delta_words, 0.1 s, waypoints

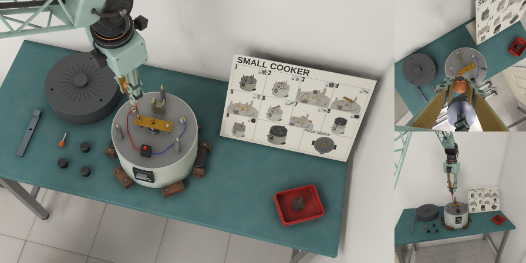R -168 1022 614, 3 100 0, 62 -1 -78, 32. Base. Camera 2141, 0 90 44, 100 0 0

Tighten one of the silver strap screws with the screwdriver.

R down 3 cw 29 close 31 B500500500
